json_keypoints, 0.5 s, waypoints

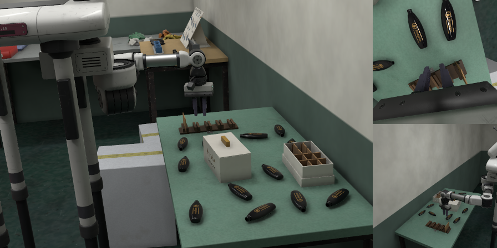R 548 360 108, 0 -1 -100, -97 26 -1, 24. Base. Camera 305 -1492 708, 9 94 -33, 99 -12 -6
{"arm": {"points": [547.5, 361.2, 227.8, 569.1, 354.5, 107.9, 526.8, 365.8, 107.7]}, "base": [0.0, 0.0, 0.000]}

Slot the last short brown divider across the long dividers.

{"arm": {"points": [490.3, 451.4, 228.7, 513.0, 451.0, 108.8, 469.2, 451.3, 108.6]}, "base": [-0.5, -0.4, 0.000]}
